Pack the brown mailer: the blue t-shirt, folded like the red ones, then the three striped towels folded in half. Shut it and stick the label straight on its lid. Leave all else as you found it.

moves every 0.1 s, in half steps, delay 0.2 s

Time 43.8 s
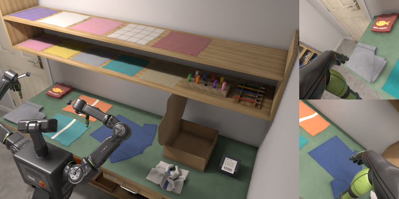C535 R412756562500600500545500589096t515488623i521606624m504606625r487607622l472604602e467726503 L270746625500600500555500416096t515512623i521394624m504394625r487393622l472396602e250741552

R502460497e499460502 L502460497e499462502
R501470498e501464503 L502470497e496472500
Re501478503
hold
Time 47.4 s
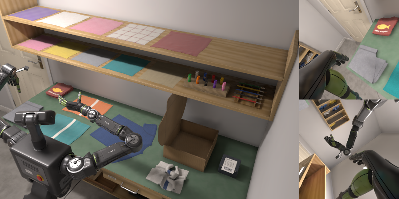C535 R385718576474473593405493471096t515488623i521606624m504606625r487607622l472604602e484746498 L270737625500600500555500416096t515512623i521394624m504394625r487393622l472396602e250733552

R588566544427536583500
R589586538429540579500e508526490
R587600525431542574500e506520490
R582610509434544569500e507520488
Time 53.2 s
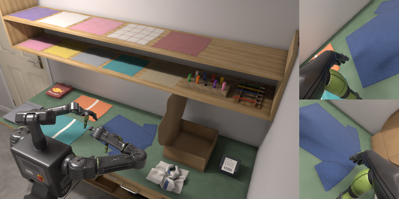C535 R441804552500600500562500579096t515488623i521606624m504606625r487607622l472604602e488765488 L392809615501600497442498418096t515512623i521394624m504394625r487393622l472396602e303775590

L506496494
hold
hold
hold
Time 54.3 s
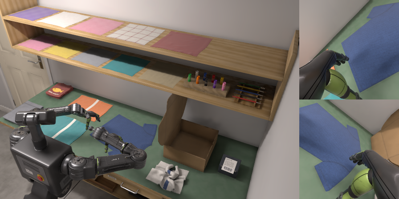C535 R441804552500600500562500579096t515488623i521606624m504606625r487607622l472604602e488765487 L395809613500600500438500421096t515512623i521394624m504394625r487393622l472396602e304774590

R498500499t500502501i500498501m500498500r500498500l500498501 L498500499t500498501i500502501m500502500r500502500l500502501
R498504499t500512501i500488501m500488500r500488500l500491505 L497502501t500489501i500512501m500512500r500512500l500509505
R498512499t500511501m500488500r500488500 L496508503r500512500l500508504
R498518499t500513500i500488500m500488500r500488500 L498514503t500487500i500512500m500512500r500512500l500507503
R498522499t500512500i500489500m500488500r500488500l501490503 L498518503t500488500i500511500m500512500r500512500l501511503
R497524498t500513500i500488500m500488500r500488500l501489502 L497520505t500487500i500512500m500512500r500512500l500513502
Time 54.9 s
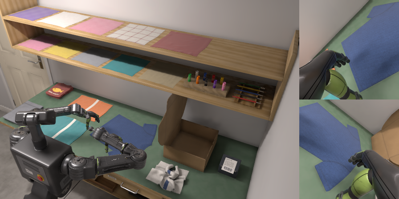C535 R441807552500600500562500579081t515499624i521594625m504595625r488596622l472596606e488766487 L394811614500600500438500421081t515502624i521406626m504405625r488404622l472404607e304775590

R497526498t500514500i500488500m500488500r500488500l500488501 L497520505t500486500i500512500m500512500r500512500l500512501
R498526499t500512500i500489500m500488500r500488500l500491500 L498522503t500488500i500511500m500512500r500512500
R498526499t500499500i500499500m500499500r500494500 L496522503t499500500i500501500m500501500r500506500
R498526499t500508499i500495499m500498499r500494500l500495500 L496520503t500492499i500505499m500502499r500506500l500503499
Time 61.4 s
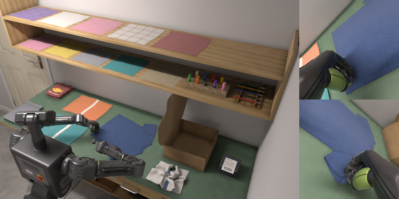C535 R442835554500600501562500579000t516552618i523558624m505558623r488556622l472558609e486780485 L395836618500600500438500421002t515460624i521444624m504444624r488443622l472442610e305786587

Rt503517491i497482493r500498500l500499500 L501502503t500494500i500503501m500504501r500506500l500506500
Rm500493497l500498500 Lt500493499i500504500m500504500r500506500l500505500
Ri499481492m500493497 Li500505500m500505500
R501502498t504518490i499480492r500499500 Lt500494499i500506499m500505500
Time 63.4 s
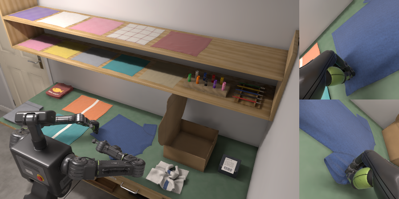C535 R442835555500600501562500579000t514552619i518558626m503557624r488552622l472554609e486780485 L396835619500600500438500421000t514449623i522448626m503450625r487449622l471447610e305785587

L499490497t500522501i499487499m500487500r501491499
L499494497i499495499r500496499
L497496496m501498499
L494498494503500499500t500502500
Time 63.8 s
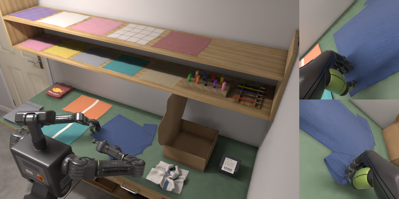C535 R442835555500600501562500579000t514552619i518558626m503557624r488552622l472554609e486780485 L396833619500600500438500421033t515476624i522429626m503428626r487428622l473424610e305785587

L493498492
L494500490501500498500
L494498490501500498500
L495498493503500499500
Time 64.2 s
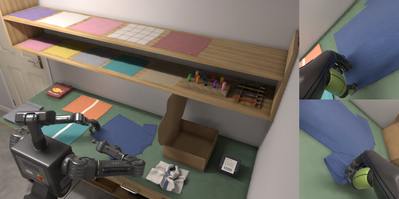C535 R442835555500600501562500579000t514552619i518558626m503557624r488552622l472554609e486780485 L395833618500600501438501421038t515479624i521427626m504427625r487427621l473424610e304785587

hold
L499500497
L499502497
L499506497
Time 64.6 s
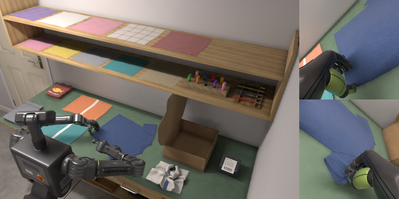C535 R442835555500600501562500579000t514552619i518558626m503557624r488552622l472554609e486780485 L394833617501600502438502421038t515480624i521427626m504427625r487427621l473424610e303785587

L498510499
L500510500
L501510498
L499508497
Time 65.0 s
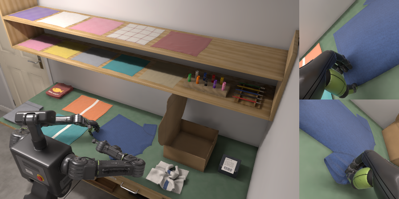C535 R442835555500600501562500579000t514552619i518558626m503557624r488552622l472554609e486780485 L394835617501600502438502421038t515480624i521427626m504427625r487427621l473424610e303786586

L499504497
hold
hold
Lt500496500i500503500m500501500r500506500l500506500
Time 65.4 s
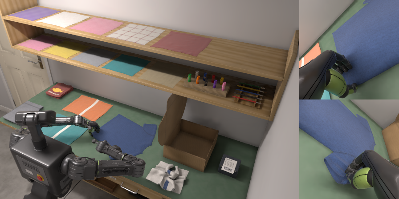C535 R442835555500600501562499579000t514552619i518558626m503557624r488552622l472554609e486780485 L394836617501600503438503421038t515479624i521427626m504427625r487427621l473424610e303787586

L500502500t501489498i500506499m500503500
Lt501482496i499510498m500504499
Lt501483496m500505499r500503500l500503500
L499502497t500494499i500505499r500502500l500503500
Lm500503500r500503500l500504500
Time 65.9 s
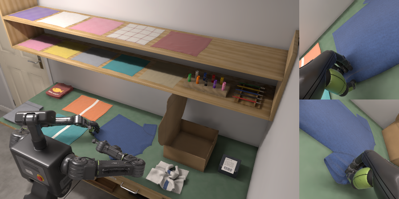C535 R442835555500600501562500579000t514552619i518558626m503557624r488552622l472554609e486780485 L394837617501600503438503421017t516465621i521435624m504430624r487433621l473430610e303787586

Lt500504502i500500501r500503500
L501500498t500500501i500502500m500503500r500503500l500503500
Lt500500501
Lt501493498i500505499m500505500r500502500l500502500
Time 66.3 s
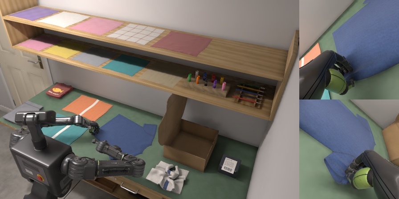C535 R442835555500600501562500579000t514552619i518558626m503557624r488552622l472554609e486780485 L394837617501600503438503421016t516465622i521436624m504432624r487436621l473434610e303787586

L501502498t501492497i500505499r500502500l500502500
L500502500t501486495i500509498m500507499r500502500l500502500
Lr500502500l500502500
L499500497t500494498i500505499r500502500l500502500
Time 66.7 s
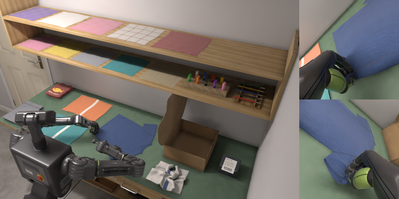C535 R442835555500600501562500579000t514552619i518558626m503557624r488552622l472554609e486780485 L395837617501600503438503421004t516458620i521441623m504435624r487438621l472436610e303787586

L499500497t500494498i500506498m500504499r500503500l500503500
Li500506499
L501500498t501491497i499508498m500503500
Lt501485494i499511497m501505499r500502500l500501500
L500500500t501486494l500502500
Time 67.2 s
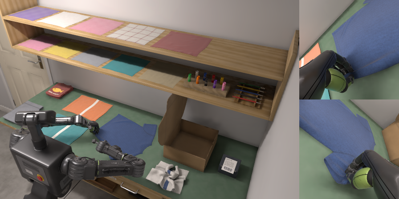C535 R442835555500600501562500579000t514552619i518558626m503557624r488552622l472554609e486780485 L395837617501600503438503421001t516457621i521442624m504441624r487442621l472440610e303787586

Lt502483492i500513495m500506498r500502500
L500502500t502482492m500506498r500502500l500502500
Lt502479490i499515494m500507498
L502502501t502476487i498517493m501507497r500502500l500502500
Lt502475487i498518493m500508497
hold
L499502502r500501500
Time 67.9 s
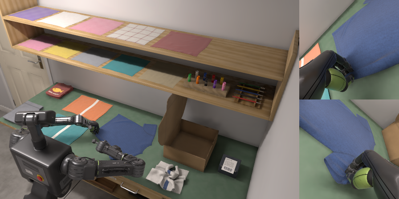C535 R442835555500600501562499579000t514552619i518558626m503557624r488552622l472554609e486780485 L395836618501600502438503422000t516456621i520441625m504442624r487445621l472443610e304787586

Lt504474486i501520492m501508496r500501500l500501500
Lr500502500l500502500
hold
hold
Lm501508497
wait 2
R503492499497500501500 L498498503t505473486
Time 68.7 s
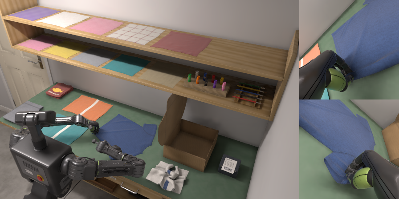C535 R442835555500600501562499579000t514552619i518558626m503557624r488552622l472554609e486780485 L396836618501600502438503422000t514456621i517441625m504443624r487448621l472446610e304787586

R503482502 L498494503496500503500i503520492
R504474505497500501500 L500488504496500503500
R506468506497500501500 L501484503496500503500i503521492m500509496
R507464508497500501500m501491496 L502482501496500503500t504473485r500501500l500501500
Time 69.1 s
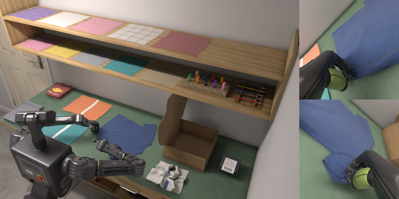C535 R443832556499600499562501579000t514552619i518558626m503557624r488552622l472554609e486778485 L396836618500600500438500422000t515456622i518441625m505443625r487448621l472446610e305786587

R509464512496500503500e503476506 L503480502496500503500i500522491e511482509
R514464517e506472506 L504480505498500503500m501510496
R516462520498500503500 L505480507495500504500t502472485
R519462524496500503500 L505480507495500504500
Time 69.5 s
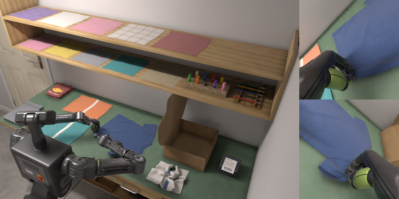C535 R445825559498600497562504579000t514552619i518558626m503557624r488552622l472554609e487773486 L396832619498600498438497422000t518456622i523442626m504444625r487448621l472447610e307783588

R521462528496500503500 L506480510495500504500r500501500l500501500
R525466532496500503500 L509482509495500504500t502471484i497522490
R528468536495500504500 L510482510494500506500
R531470540495500504500 L509484512494500506500
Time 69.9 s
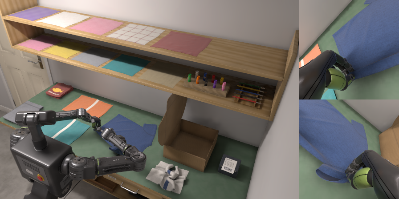C535 R450817565495600494561507579000t514552619i517558626m503557624r488552622l472554609e487769488 L398828621495600494438492422000t518456622i523441626m505444625r487449621l472447610e311780589

R533474544496500503500 L511486513495500504500i495522491m500510495
R537482545496500503500 L510488515495500504500
R537488545496500503500 L512490516493500505500r500501500
R538492546496500503500 L512494516493500505500l501501500
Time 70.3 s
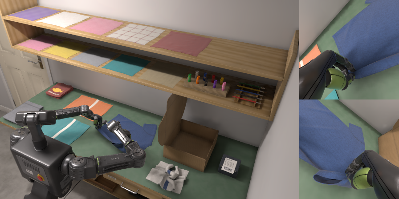C535 R457812574492599491561512578000t514552619i517558626m503557624r488552622l472554609e486767492 L400825624491599489439486422000t519453622i529444626m505447624r487449621l472448610e316778590

R537498545496500503500e488492530 L513496514495500504500t501473485
R535506544496500503500 L511498513495500504500
R533510544498500503500 L511502513495500504500
R532516541498500503500 L509504512495500504500
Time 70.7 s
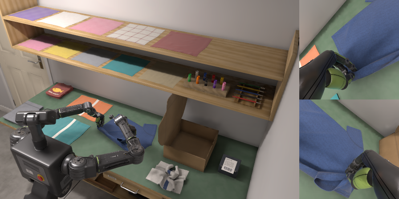C535 R465812584490599487561516578000t514552619i517558626m503557624r488552622l472554609e484766498 L403825628487598484440480423000t519453622i530444626m505447624r487450621l473448610e323776590

R530522537496500503500 L509506512495500504500
R525526532 L508508511495500504500
R523528529497502501500 L507510508495500504500
R519530524496502503500 L505510507495500504500
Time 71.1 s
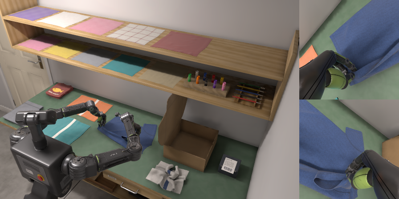C535 R472817593488598485560520578000t514552619i517558626m503557624r488552622l472554609e480768505 L405827631484597480440475424000t519453622i530444626m505447624r487450621l473449610e329776589

R515530522 L504510505495500504500
R514530517499500502500 L503512504496500503500
R511528513499500502500 L503512504496500503500
R508526511497500501500 L501512503496500503500
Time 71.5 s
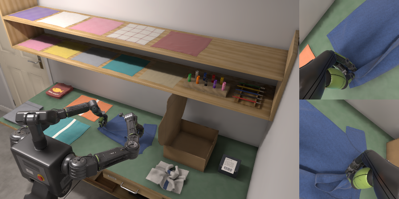C535 R476824598485597482560523577000t514552619i517558626m503557624r488552622l472554609e476770510 L407829632481595477441470425000t519453622i530444626m505447624r487450621l473449610e334776588

R504526509497500501500 L502510501496500503500
R503524504 L499510502496500503500
R502520501499500502500 L500508500
R500510500 L498504499499500502500
